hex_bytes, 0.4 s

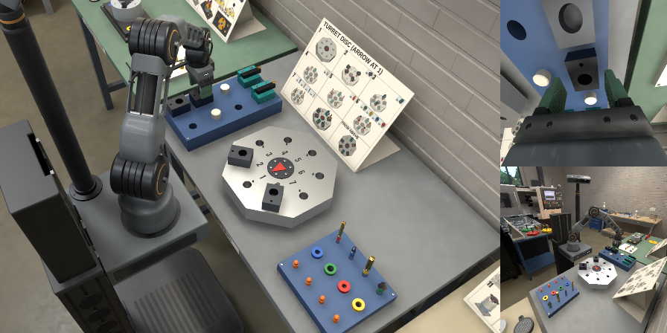R -143 1037 1159, 0 100 -1, -52 1 85, 64. Base. Camera 1153, 1 78 62, 100 -2 0

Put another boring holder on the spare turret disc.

7F980F8257EB80F7E551B800800800
